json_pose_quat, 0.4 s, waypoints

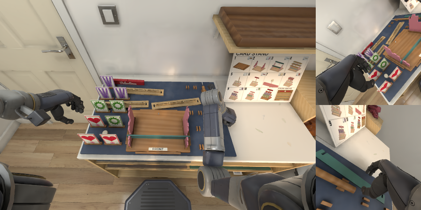R 452 -334 51, 0 -2 -100, -5 -100 2, 42, tips 15 18 124, 24 75 125, 7 75 126, -10 40 66, -21 39 59. L 348 290 280, 0 0 -100, -95 32 0, 30, tips 15 -24 124, 21 -69 125, 4 -69 125, -12 -70 122, -28 -72 109. Base. Head 0 54. Camera 105 1 682, 58 0 -81, 0 -100 0
{"right": {"position": [0.452, -0.334, 0.051], "rotation": [0.012, 1.000, -0.023, -0.002], "gripper": 0.042, "thumb": [0.015, 0.018, 0.124], "index": [0.024, 0.075, 0.125], "middle": [0.007, 0.075, 0.126], "ring": [-0.010, 0.040, 0.066], "little": [-0.021, 0.039, 0.059]}, "left": {"position": [0.348, 0.290, 0.280], "rotation": [0.002, 0.581, -0.814, 0.000], "gripper": 0.030, "thumb": [0.015, -0.024, 0.124], "index": [0.021, -0.069, 0.125], "middle": [0.004, -0.069, 0.125], "ring": [-0.012, -0.070, 0.122], "little": [-0.028, -0.072, 0.109]}, "base": [0.000, 0.000, 0.000], "head": [0.000, 0.950]}

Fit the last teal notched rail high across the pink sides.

{"right": {"position": [0.453, -0.330, 0.046], "rotation": [0.017, 0.998, -0.052, -0.003], "index": [0.023, 0.075, 0.126], "middle": [0.007, 0.076, 0.126]}, "left": {"gripper": 0.029, "index": [0.021, -0.068, 0.125], "little": [-0.027, -0.072, 0.109]}}
